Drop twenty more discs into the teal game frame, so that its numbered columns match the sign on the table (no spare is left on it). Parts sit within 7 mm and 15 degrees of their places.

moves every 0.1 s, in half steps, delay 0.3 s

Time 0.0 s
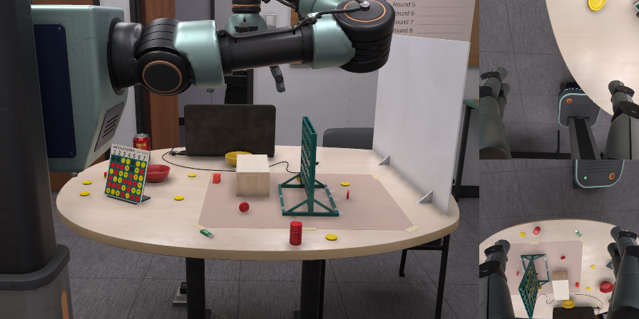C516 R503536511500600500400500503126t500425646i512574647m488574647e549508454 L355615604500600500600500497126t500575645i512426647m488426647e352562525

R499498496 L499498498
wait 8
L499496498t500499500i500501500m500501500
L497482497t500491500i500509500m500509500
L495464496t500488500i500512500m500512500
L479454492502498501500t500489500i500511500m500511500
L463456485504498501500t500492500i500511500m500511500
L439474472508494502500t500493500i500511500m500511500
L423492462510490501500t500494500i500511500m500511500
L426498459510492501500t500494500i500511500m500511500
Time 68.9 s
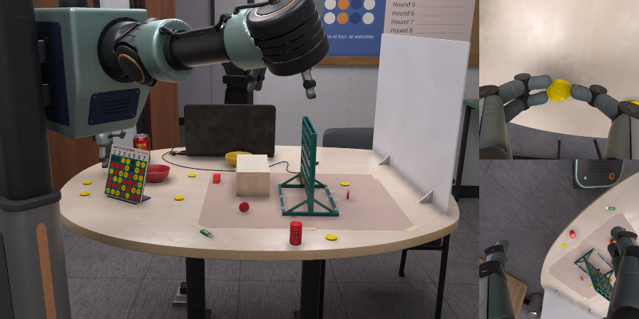C516 R520536501500600500428500569126t500425646i512574647m488574647e516506427 L377636689511599505499505400023t500521630i512483630m488480631e337567617

L587452514508512477500
L588454519508512477500
L589458517505510476500
L592464513503510476500
L593470508499510475500
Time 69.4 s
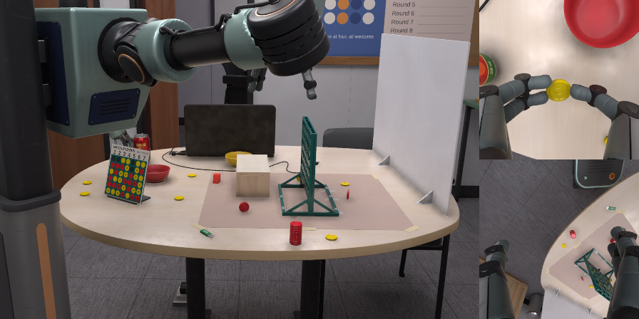C516 R521536501500600500428500569126t500425646i512574647m488574647e516506427 L399625687533594509494511401023t500521630i512483630m488480631e334565616

L596474504497510474500
L596476500496510478500
L595474496495510480500
L576472490495506482500
L556470485497504482500
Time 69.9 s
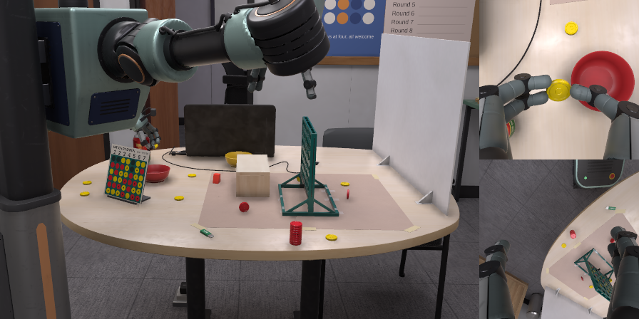C516 R521536501500600500428500569126t500425646i512574647m488574647e516506427 L424617690553584505488513402023t500521630i512483630m488480631e349571619

L528480489499502489500
L510490494
hold
hold
hold
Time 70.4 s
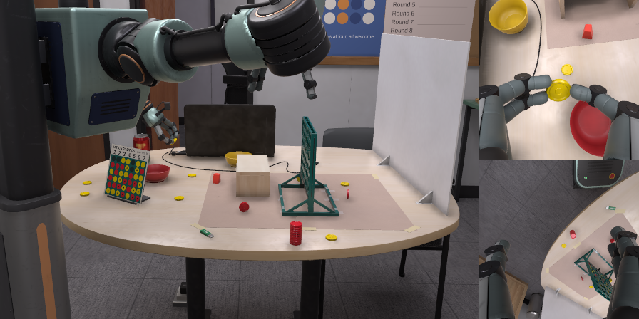C516 R521536501500600500428500569126t500425646i512574647m488574647e516506427 L440611687564577499485512402023t500521630i512483630m488480631e361573620

hold
B500497499
B498488497
L499498498 B496474493
B494460488
B492449485
B491441482
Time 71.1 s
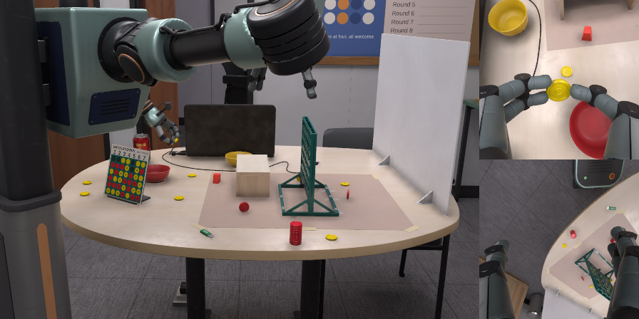C516 R521536500500600499428501570126t500425646i512574647m488574647e517506425 L441611686564577499485511402023t500521630i512483630m488480631e363573619

B490439482
B490441482
B491446484
B493456487
B495468490
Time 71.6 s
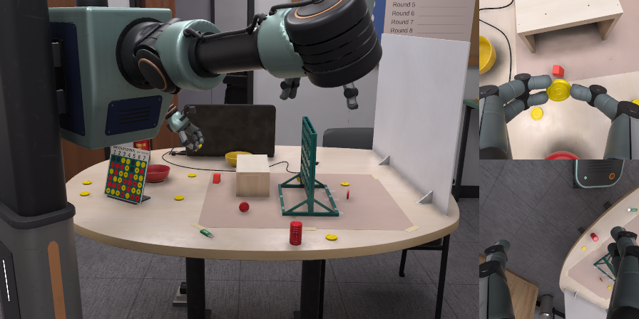C516 R538536471500600500432500573126t500425646i512574647m488574647e528506398 L468611661564577496479512403023t500521630i512483630m488480631e384574599

B497482494
hold
hold
L495502505498502499500
hold
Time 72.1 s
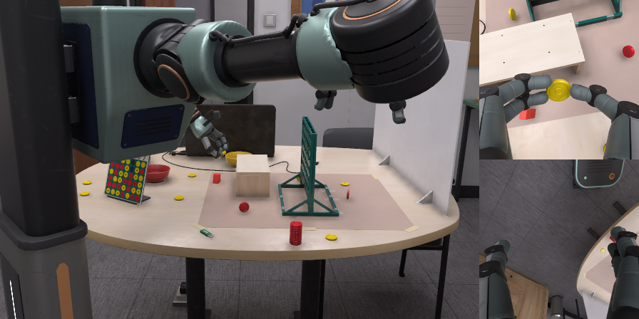C516 R548536447500600500435500576126t500425646i512574647m488574647e535506375 L487611641563577493475512404023t500521630i512483630m488480631e401573583

hold
hold
hold
hold
hold
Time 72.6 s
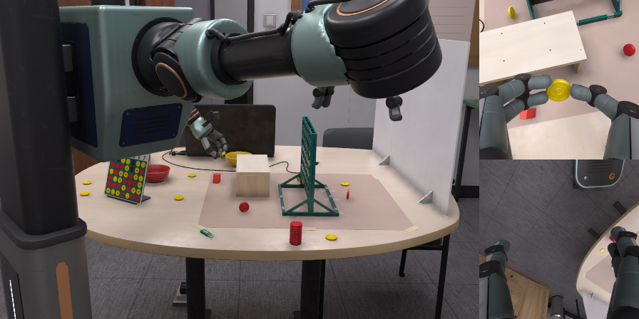C516 R547536449500600499435500576126t500425646i512574647m488574647e535506376 L486611642563577492474511404023t500521630i512483630m488480631e401573583

L498498499
L498496499
L492488500
L485478500501500498500
L488460499500500494500
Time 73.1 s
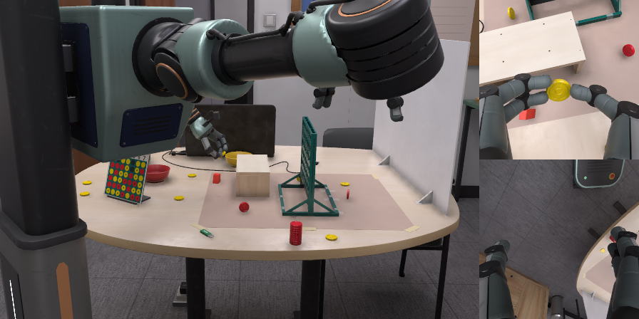C516 R547536449500600500435500576126t500425646i512574647m488574647e535506376 L486611642563577492474511404023t500521630i512483630m488480631e401573583

L498446493500498485500
L534442483501498475500
L568448473501498467500
L590452469500498465500
L594454468499498466500
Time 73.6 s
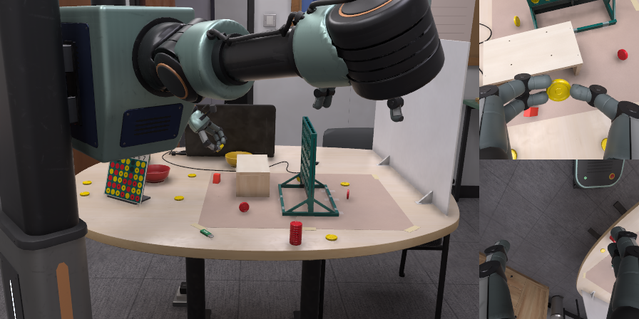C516 R547536449500600500435500576126t500425646i512574647m488574647e535506376 L485604642567574492476512404023t500521630i512483630m488480631e396571585

L592456468499498468500
L590454467499498468500
L590450467499498466500t500494497i500502500m500507497
L590452469501498467500
L594452470502498465500
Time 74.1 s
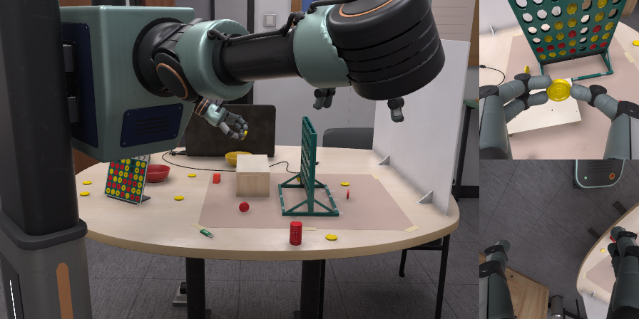C516 R548536449500600500435500576126t500425646i512574647m488574647e535506376 L507591634585552494482518403023t500521630i512484630m488480631e404576580

L592454470502496465500
L590452469500496465500
L587454471497498466500
L580464473497500472500
L571482476496500478500
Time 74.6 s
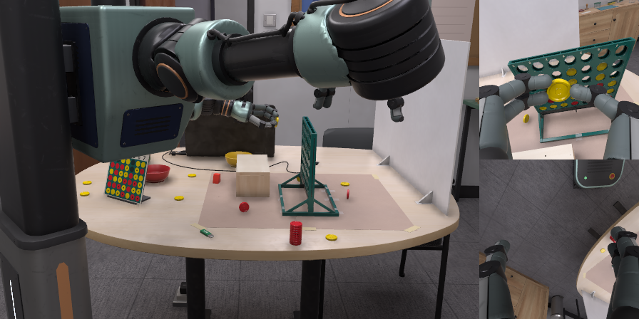C516 R548536448500600500435500576126t500425646i512574647m488574647e535506376 L532578626597524495490523403023t500521630i512484630m488480631e420580573

L552502484498498485500
L531514492
L513512497501500498500
hold
hold
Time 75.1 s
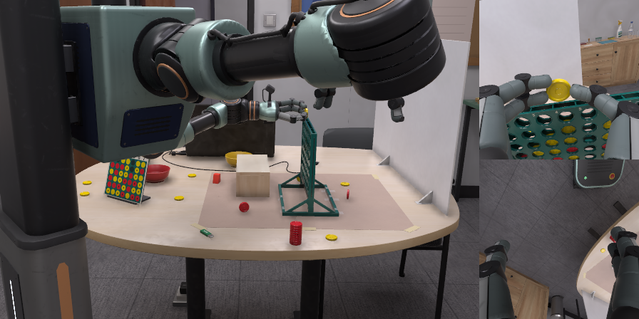C516 R548536448500600500435500576126t500425646i512574647m488574647e535506376 L552571620600501496496522402023t500521630i512484630m488480631e437579567

hold
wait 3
L496500501
hold
L496498499
hold
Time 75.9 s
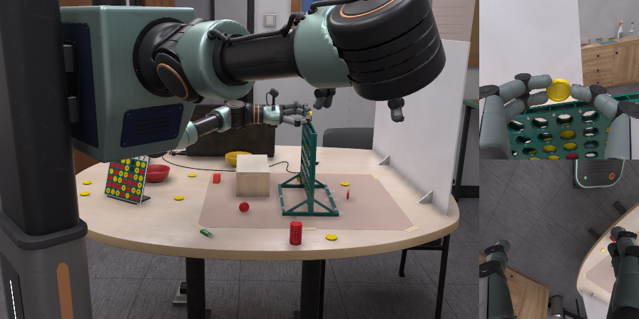C516 R548536448500600500435500576126t500425646i512574647m488574647e535506376 L554573620600500496496522402023t500521630i512484630m488480631e438578567

hold
L498504499500508500500
L496508499500514500500
L496508501
L496508501
L496506499
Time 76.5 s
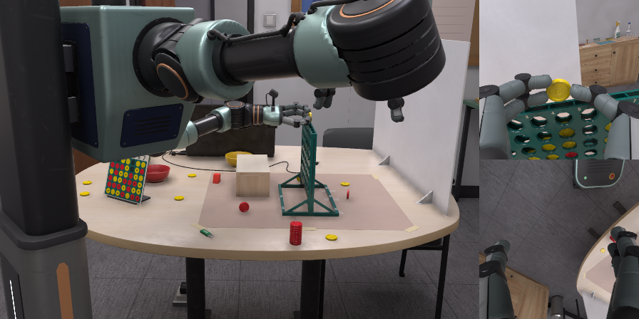C516 R548536448500600500435500576126t500425646i512574647m488574647e535506376 L554574619600500492492522403023t500521630i512484630m488480631e439577568

L496504499
L498502499
hold
hold
hold
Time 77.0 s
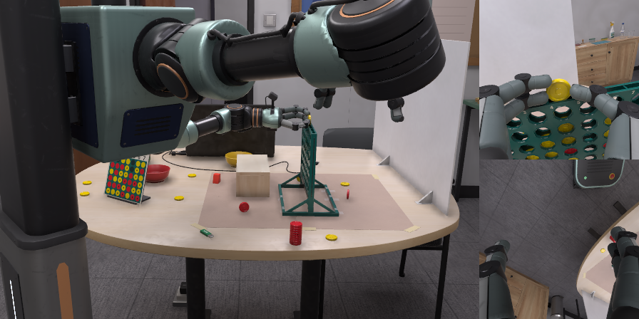C516 R548536448500600500435500576126t500425646i512574647m488574647e535506376 L554576619599500490490522403023t500521630i512484630m488480631e439576569

L496496499t500497499i500501500m500503499
L496494499t500500501i500501500m500501500
Lt500502500i500498500m500498500
L496494501t500503500i500496500m500497500
L489490503500502500500t500504500i500495500m500495500
L477484506t500503499i500494500m500497500
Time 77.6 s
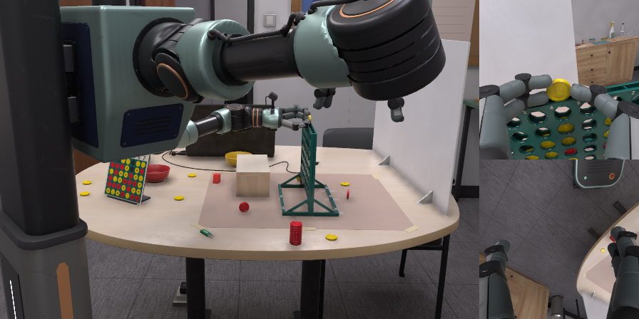C516 R548536448500600500435500576126t500425646i512574647m488574647e535506376 L554576619599500490490522403023t500522631i512484631m488480631e439576569

L457482511503504505500t500501499
L439484518506508510500
L417492531510512517500
L402504539511514522500
L396512544511516528500
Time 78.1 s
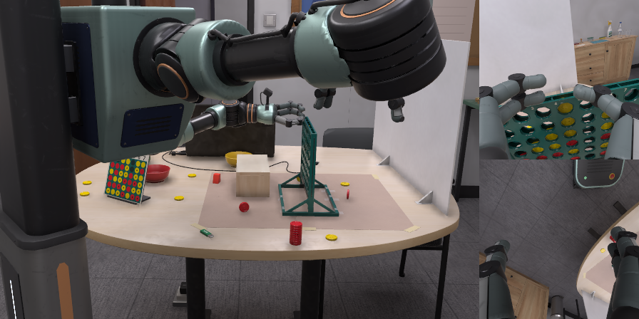C516 R548536448500600500435500576126t500425646i512574647m488574647e535506376 L548573621599503488487523403032t500525630i512477631m488476631e436577570

L398518544511514528500
L400520545511512528500
L398526544508510529500
L403524543506508529500
L403526543505506528500
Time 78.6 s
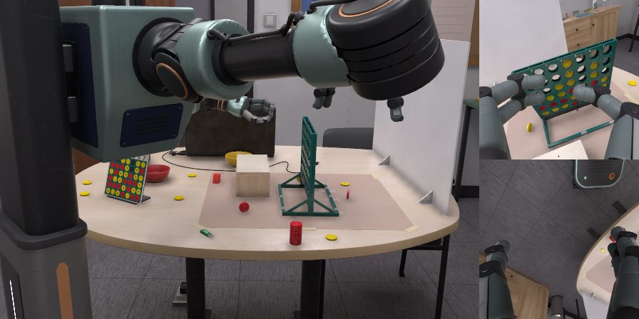C516 R548536449500600500435500576126t500425646i512574647m488574647e535506376 L523577632594526477470527408032t500525629i512476631m488476631e421573582

L403524541505506526500
L401526543506504524500
L401524543504502524500
L400524538504502522500
L398522536504500522500
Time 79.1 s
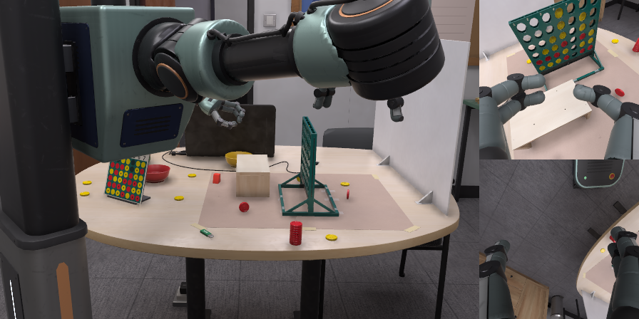C516 R548536449500600500435500576126t500425646i512574647m488574647e535506376 L497584643583550474458523412032t500525629i512476631m488476631e409566590

L397524535504500522500
L397522535507500521500
L397520533507500519500
L396518529509500519500
L395518527511500522500
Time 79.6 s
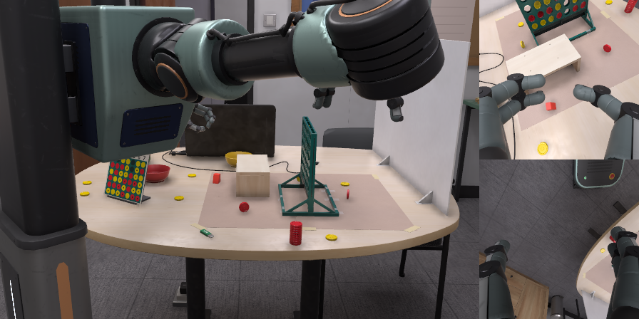C516 R547536449500600500435500576126t500425646i512574647m488574647e535506376 L470592654571566476454518413032t500525629i512476631m488476631e399559594

L393516526512500522500
L394514524513500520500
L395516518511500520500
L392518515512500522500
L395520512512500522500
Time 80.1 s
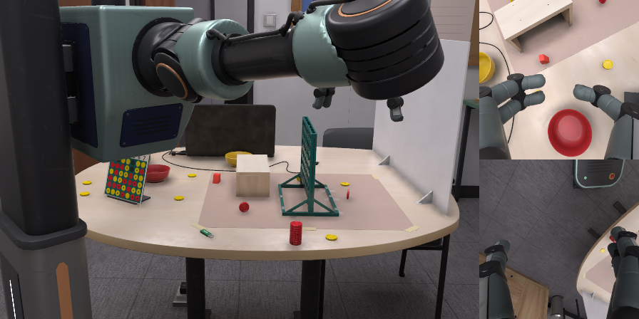C516 R547536449500600500435500576126t500425646i512574647m488574647e535506376 L443597662558580483451517415032t500525629i512476631m488476631e388553596

L393522509512500524500
L395526504510498524500
L394528501509498526500
L398532494508498525500
L399536490506498524500
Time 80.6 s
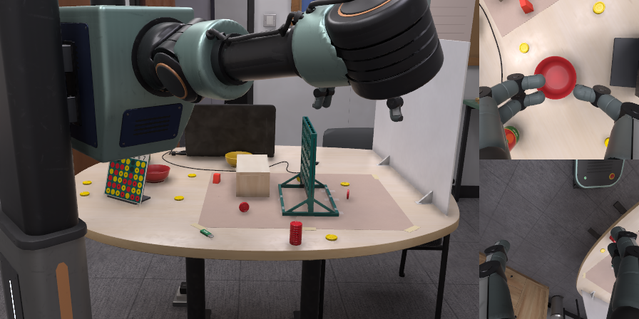C516 R547536449500600500435500576126t500425646i512574647m488574647e535506376 L414603666541591492448516416032t500525629i512476631m488476631e375548594

L398540486506498524500
L399542482504498524500
L405544477504496524500
L407548476504496524500
L419548477502498521500
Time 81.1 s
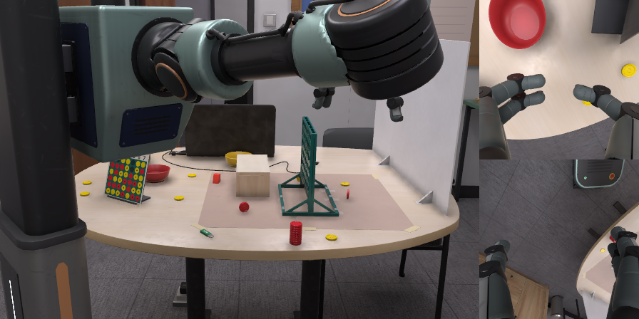C516 R547536449500600500435500576126t500425646i512574647m488574647e535506376 L387613665520598498446509416032t500525629i512476631m488476631e363541590

L435546480500498516500
L461542483499498512500
L484534489
L497518495
L499506496
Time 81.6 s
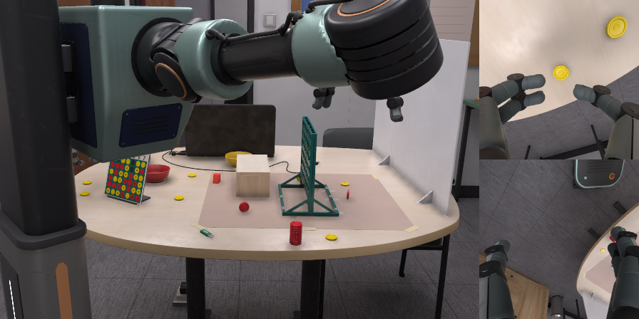C516 R547536449500600500435500576126t500425646i512574647m488574647e535506376 L366626660502600499448501415032t500525629i512476631m488476631e357538587

hold
hold
hold
hold
L501496498
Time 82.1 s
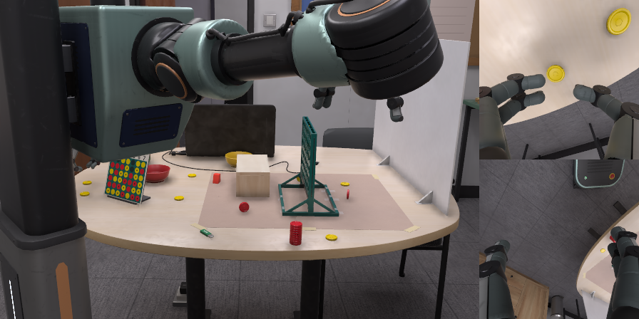C516 R547536449500600500435500576126t500425646i512574647m488574647e535506376 L365630659500600499448500415032t500525629i512476631m488476631e358542586

hold
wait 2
L501524502
L502552507502502501500
L505560505
L503548503
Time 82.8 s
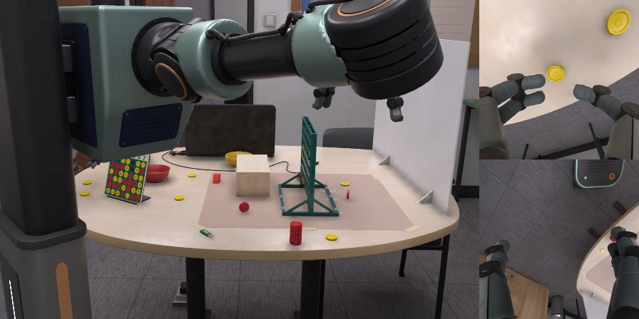C516 R547536449500600500435500576126t500425646i512574647m488574647e535506376 L364630659500600500448500415032t500525629i512476631m488476631e358542586

L502534499
L501518498
L499508498
hold
hold
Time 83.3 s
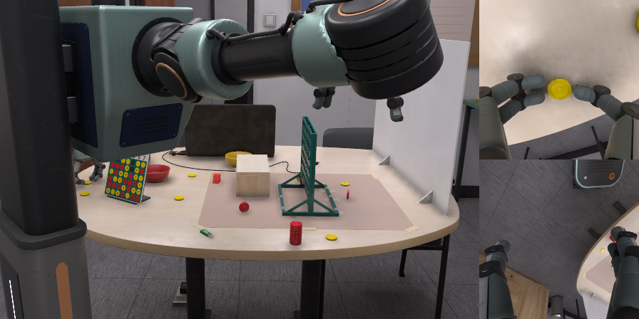C516 R547536449500600500435500576126t500425646i512574647m488574647e535506376 L365643660500600500447500415032t500525629i512476631m488476631e368555586

Lt500494500i500504500m500505500
Lt500493500i500505500
L498498499i500505500m500505500
Lt500501500i500500499m500501500
L500500500t500500498i500500499m500503498
Lt500499498i500501499m500504498
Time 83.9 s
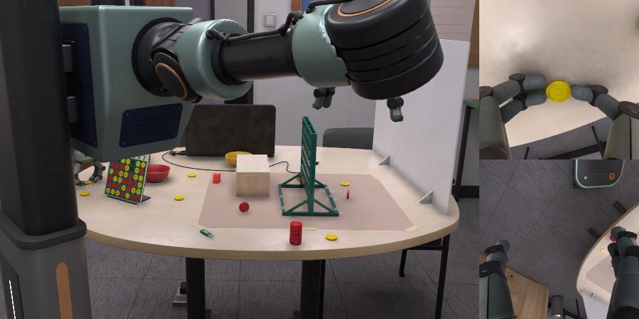C516 R547536449500600500435500576126t500425646i512574647m488574647e535506376 L365644660500600500447500415026t500521630i512479631m488478631e369556586

L501498498t500497499
L496488499
L495474503i500501500
L506456508501498498500t500497499i500502500m500504499
L524444511499498496500t500496498m500505499
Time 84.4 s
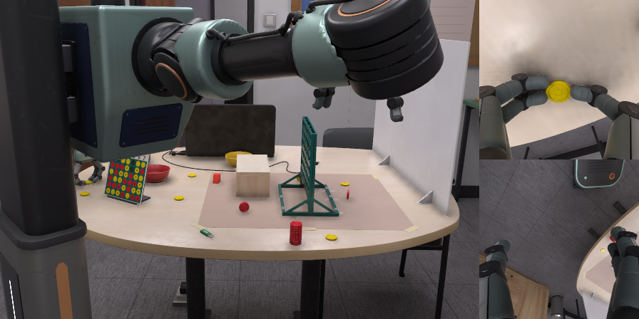C516 R547536449500600500435500576126t500425646i512574647m488574647e535506376 L365644660500600500447500415024t500522629i512481630m488479630e369556587

L550436516494498490500t500495498i500502500
L573436521492498483500i500502499m500506498
L588444521491498481500
L595450516491500479500t500494497i500503499
L599456511491500479500
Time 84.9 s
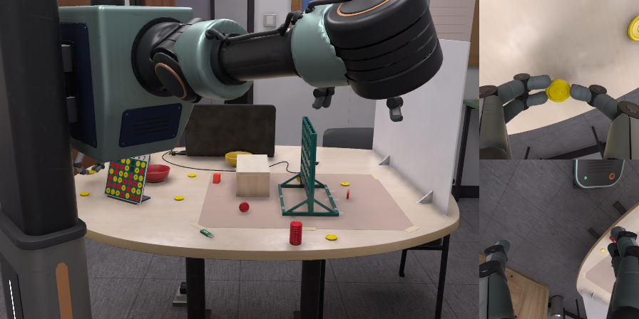C516 R547536448500600500435500576126t500425646i512574647m488574647e535506376 L370633663504600499448501415023t500521629i512483630m488479631e367551588

L597458509491500479500
L600458505492500477500
L599458503494500477500
L600458499496500476500
L601458495497498474500
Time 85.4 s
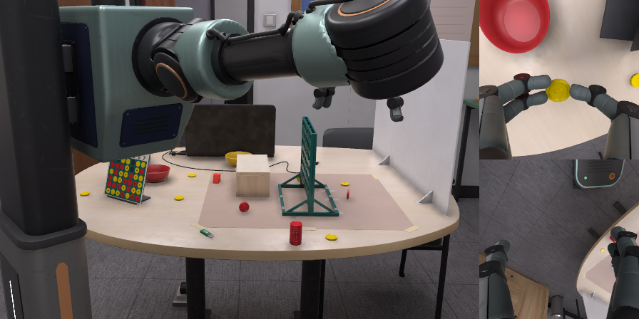C516 R547536449500600499435500576126t500425646i512574647m488574647e535506376 L396620667522597491449503414023t500521630i512483630m488479631e379550594

L598460490496496476500
L600464484496496476500
L602466477495496474500
L599468472495494474500
L598470463493494473500
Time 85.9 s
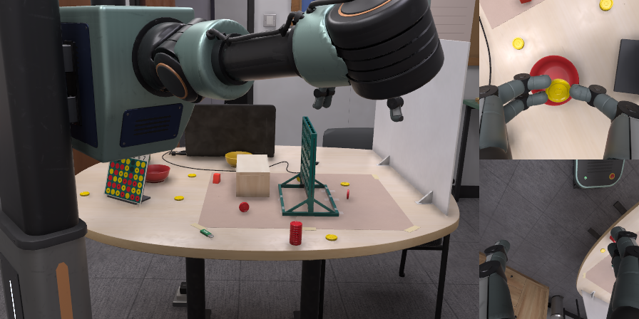C516 R547536449500600500435500576126t500425646i512574647m488574647e535506376 L423610667542590487452510413023t500521630i512483630m488479631e386551596

L597472459493496473500
L594474456492496475500
L594474454494496477500
L595470452494496477500
L593468451494496477500
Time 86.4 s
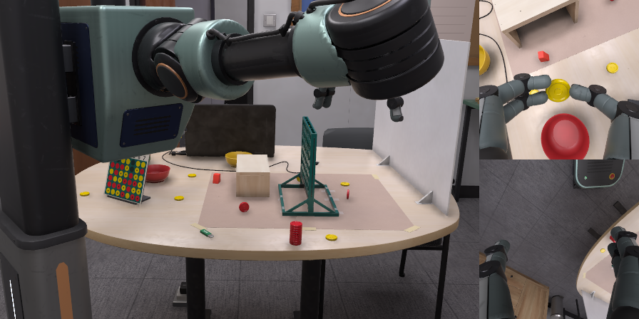C516 R547536449500600500435500576126t500425646i512574647m488574647e535506376 L450602660561578485458516410023t500521630i512483630m488479631e387557593

L592468453496496476500
L592468453498496477500
L590466453498496477500
L592464453499496475500
L592462455499496475500
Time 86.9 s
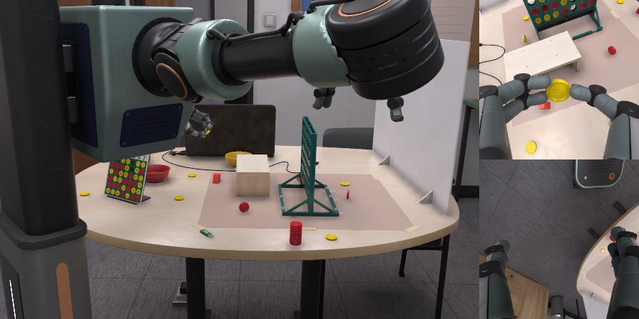C516 R547536449500600500435500576126t500425646i512574647m488574647e535506376 L475594647576563484465519408023t500521630i512483630m488479631e389564589

L591462457497496474500
L591462457497494472500
L593462458497494472500
L593464458497494472500
L593466458495492472500
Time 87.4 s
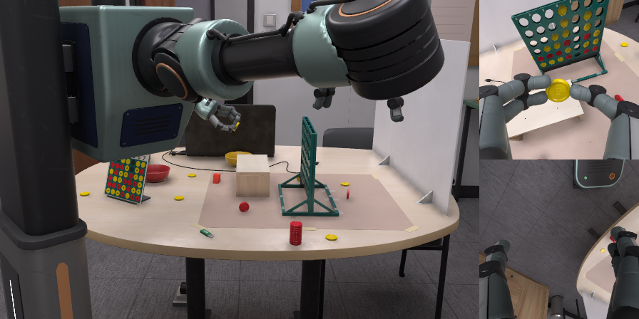C516 R547536449500600500435500576126t500425646i512574647m488574647e535506376 L500585636588545486473524407023t500521630i512483630m488479631e398572584

L594470456495492474500
L594470456495492474500
L592474453494492476500
L593480451494494477500
L583486455495494482500
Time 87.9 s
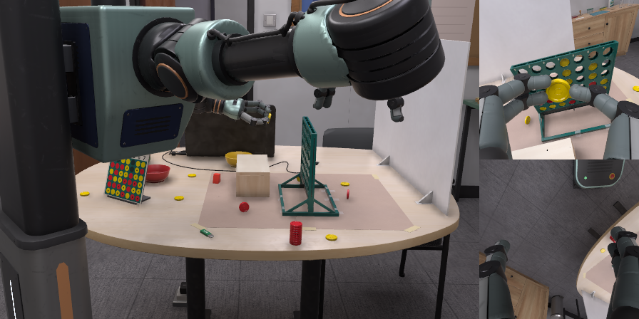C516 R548536449500600500435500576126t500425646i512574647m488574647e535506376 L526575624597521491486525404023t500521630i512483630m488479631e414581575

L571496462496496486500
L551508473496498491500
L532512484
L512510493
L501502498
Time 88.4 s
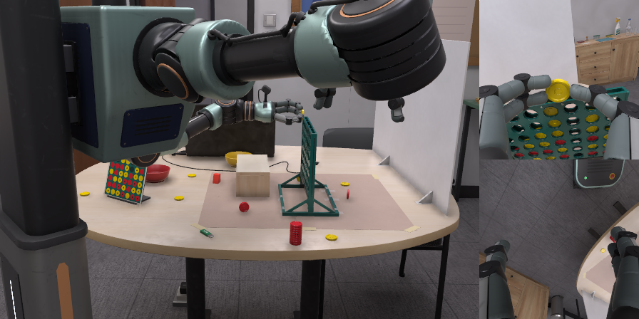C516 R548536448500600500435500576126t500425646i512574647m488574647e535506376 L549571613600503496495522403023t500521630i512483630m488479631e433583563

hold
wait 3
L496500501
hold
hold
hold
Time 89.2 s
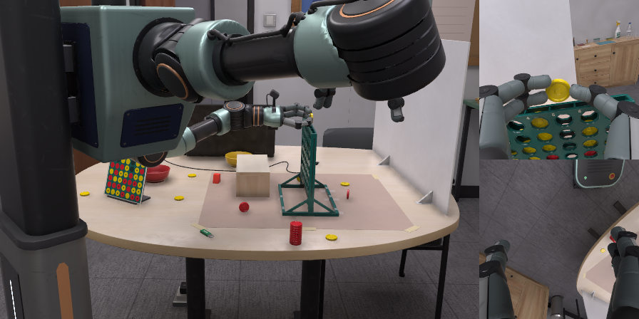C516 R548536448500600500435500576126t500425646i512574647m488574647e535506376 L554573611600501496496522402023t500521630i512483630m488479631e437583561

L498504499499504496500
L498508499500506492500
L496510499500506494500
L496508499
L496506501
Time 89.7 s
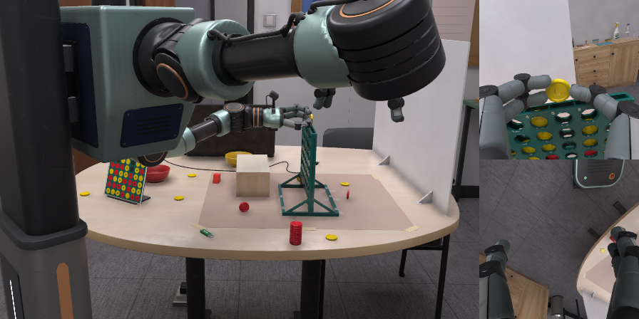C516 R548536448500600500435500576126t500425646i512574647m488574647e535506376 L554574611600499494494521402023t500521630i512483630m488479631e436583561

L498504499
L498502499
hold
hold
L498496501t500497498i500501499m500503499
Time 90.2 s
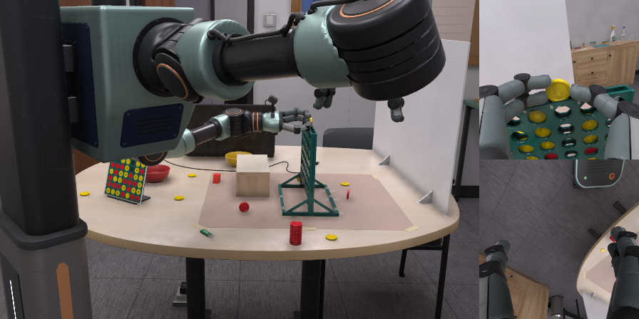C516 R548536448500600500435500576126t500425646i512574647m488574647e535506376 L554576611600497492493521403023t500521630i512483630m488479631e437582562

L496494501t500501500i500501500m500501500
L496494499t500502500i500498500m500498500
L496494499t500503500i500497500m500497500
L489490501t500504500i500495500m500495500
L478486504501500502500t500503500i500495501m500498500
L458488509502500507500i500496501
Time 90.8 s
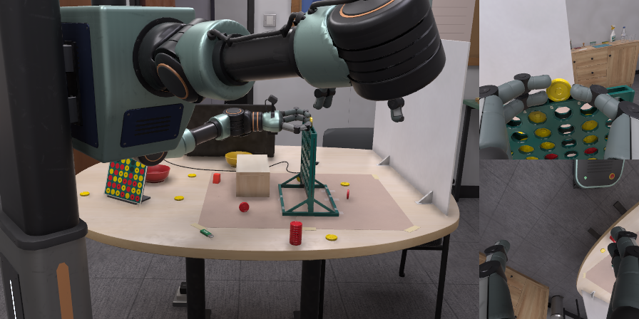C516 R548536448500600500435500576126t500425646i512574647m488574647e535506376 L554576611600497492493521403025t500522630i512483630m488478631e436582562

L440498514504500514500
L429524522505502526500i500498500
L428546526505504535500
L430554526504504537500
L431554524502504538500
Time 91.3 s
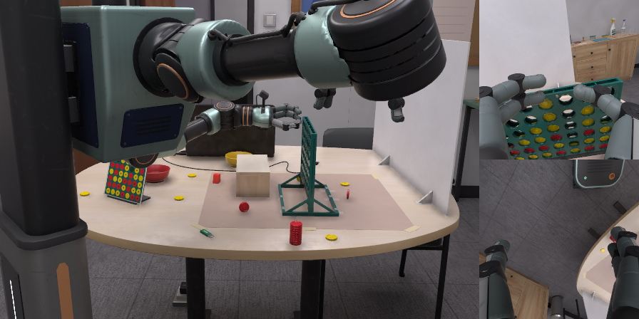C516 R548536448500600500435500576126t500425646i512574647m488574647e535506376 L544575613600505492491523403032t500526630i512477631m488476631e430584563

L431552524501502540500
L428552526501502540500
L426554527502502538500
L421558530502504536500
L428548527502502530500
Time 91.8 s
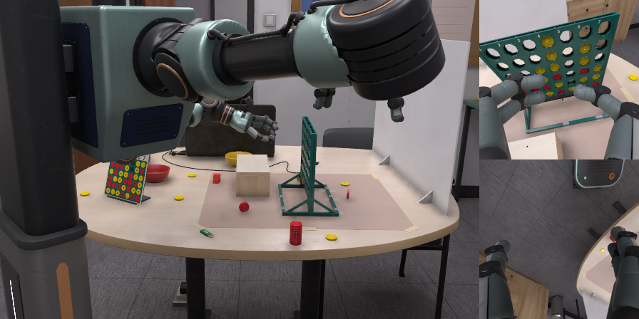C516 R548536449500600500435500576126t500425646i512574647m488574647e535506376 L526590620592539490481521404033t500526630i512476631m488476631e418583570

L440532522502500523500
L466512511500500515500
L487502503500500506500
L498498499
hold
